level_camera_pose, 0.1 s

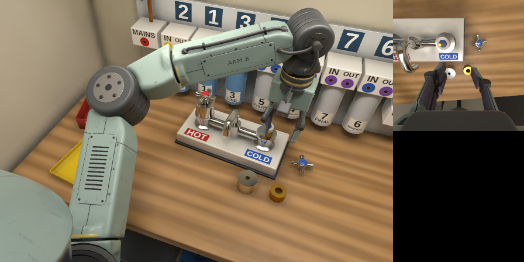R 200 527 510, 0 100 0, 90 1 -45, 54. Camera 689, 1 72 69, 100 -1 0
R550632378500600500590501455054

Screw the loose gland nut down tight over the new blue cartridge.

R551640367500600500589500455054
